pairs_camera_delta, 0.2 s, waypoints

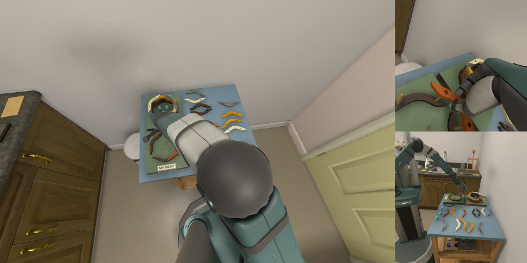R -191 -12 730, -6 48 87, -50 -77 39, 3, tips 15 33 125, 16 59 126, 6 44 70. Base. Head 62 63. Camera 740, 0 -45 -89

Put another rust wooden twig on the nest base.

position x=+0 y=+3 z=+4 grip=-3 thumb thumb_x=+0 thumb_y=+5 thumb_z=-1 index index_x=+1 index_y=-5 index_z=-2 middle middle_x=+0 middle_y=+0 middle_z=+0 | base forward=+0 left=+0 turn_left=+0.0
